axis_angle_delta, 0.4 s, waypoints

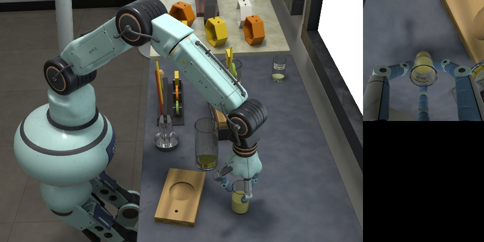R 457 -352 77, -1 1 -100, -14 99 1, 44, tips 0 -30 146, 26 15 146, -27 15 146. Base. Camera 306 -1176 997, 0 78 -63, 100 -3 -4

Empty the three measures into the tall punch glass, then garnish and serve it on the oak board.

position: -0.2 0.5 2.1; rotation: -0.96 -0.28 0.00 1.2; gripper: 2.9; thumb: 0.0 1.3 -0.5; index: -1.8 -0.9 -0.7; middle: 1.7 -1.0 -0.7
base: 0.0 0.0 0.0
